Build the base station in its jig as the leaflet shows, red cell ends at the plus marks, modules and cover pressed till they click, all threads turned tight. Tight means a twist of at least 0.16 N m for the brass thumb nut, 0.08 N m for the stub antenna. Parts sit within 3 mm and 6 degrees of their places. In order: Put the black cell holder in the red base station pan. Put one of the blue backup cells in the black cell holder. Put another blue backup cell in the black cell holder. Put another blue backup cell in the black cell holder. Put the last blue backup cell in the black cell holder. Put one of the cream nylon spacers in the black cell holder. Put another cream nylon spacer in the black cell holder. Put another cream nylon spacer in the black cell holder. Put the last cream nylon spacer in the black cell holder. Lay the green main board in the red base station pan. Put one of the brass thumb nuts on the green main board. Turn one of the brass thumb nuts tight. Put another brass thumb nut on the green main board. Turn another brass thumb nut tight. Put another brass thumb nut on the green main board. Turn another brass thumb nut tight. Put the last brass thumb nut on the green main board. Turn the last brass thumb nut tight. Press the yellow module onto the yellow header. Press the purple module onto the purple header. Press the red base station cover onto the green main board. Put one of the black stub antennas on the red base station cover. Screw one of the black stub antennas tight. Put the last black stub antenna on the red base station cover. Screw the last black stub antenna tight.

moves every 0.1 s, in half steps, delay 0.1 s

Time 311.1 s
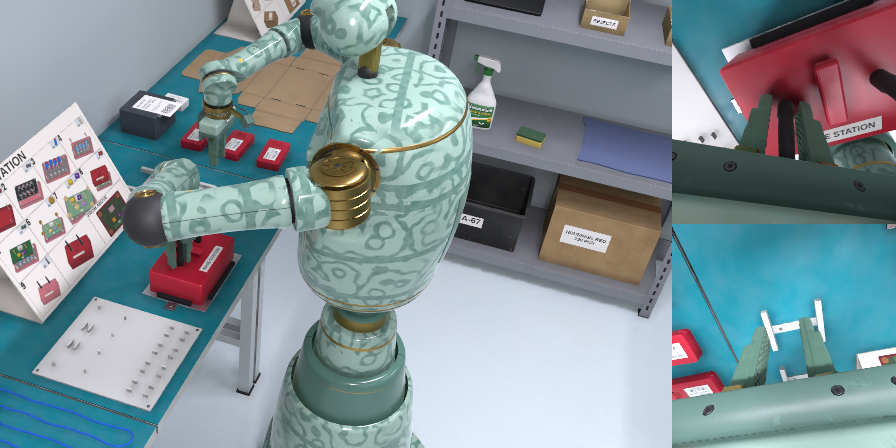C538 R453776661500600502471502404030e504708710 L443790579500600500563500578025e443707512

L500498500500384500500
L502500501498384499500e496480512
L500500500498382499500
L500498500500384500500
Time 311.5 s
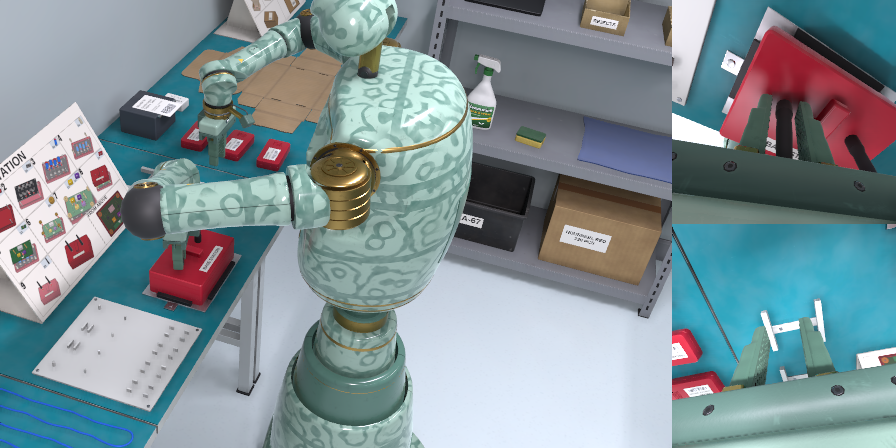C538 R453776661500600502471502404030e504708710 L443790579501600499479501598025e442704514

L503498500500384500500
L501498498498384499500
L502500501498382499500
L502500501498386499500
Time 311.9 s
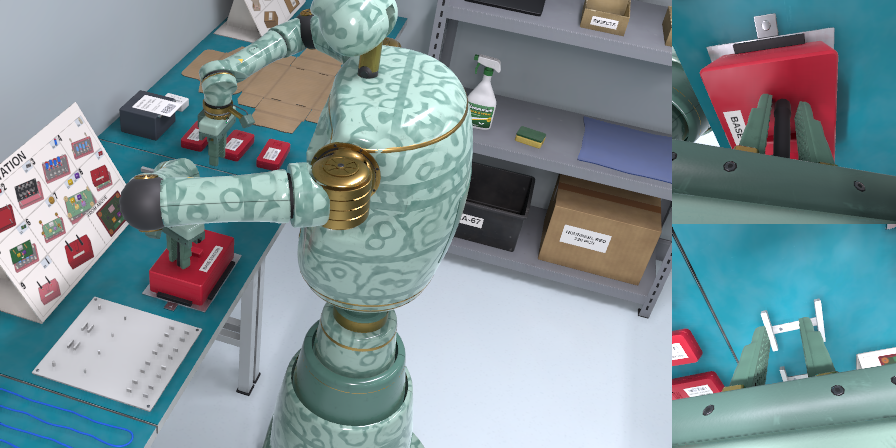C538 R453776661500600502471502404030e504708710 L443790579501600500410501544025e442701515

L500498500500384500500
L501498498499384502500
L503500500498382499500e498478513
L502498501500386500500
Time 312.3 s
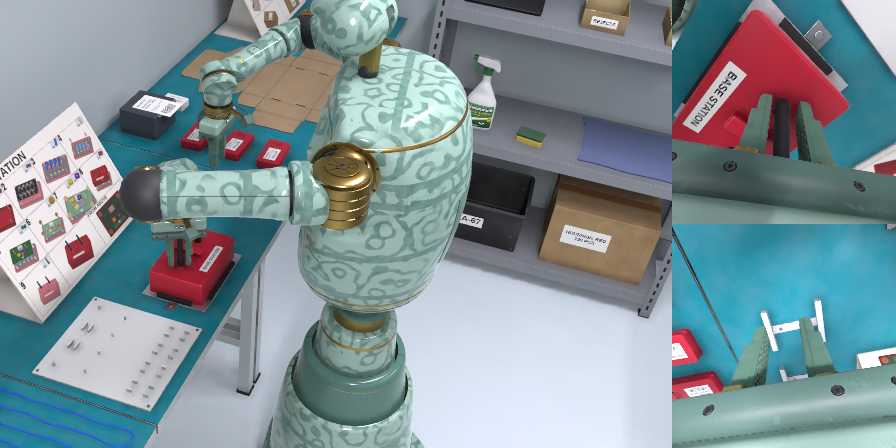C538 R453776661500600502471502404030e504708710 L443790579500600499409500458025e442697517

L500498500500384500500
L501500498500384500500
L501500498498382499500
L502498501498386499500
